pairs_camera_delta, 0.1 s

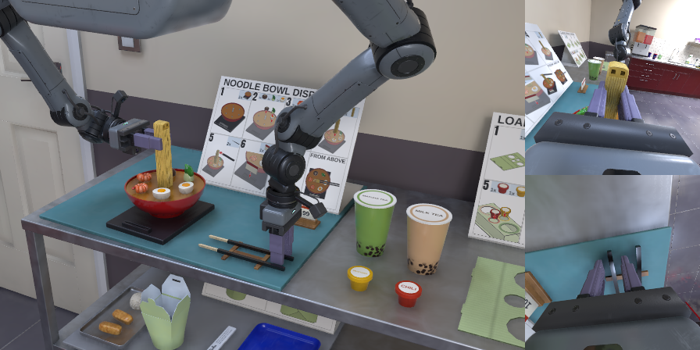R 41 169 1281, -1 92 40, -45 35 -82, 32. L -234 -79 1394, 87 20 -45, -49 35 -80, 24. Base. Camera 1556, 1 -91 -40

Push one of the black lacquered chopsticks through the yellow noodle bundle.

R: position x=+1 y=-1 z=+0 grip=-32 | L: position x=+0 y=+1 z=+0 rotation rx=+0.1 ry=+0.0 rz=+0.0 grip=-24
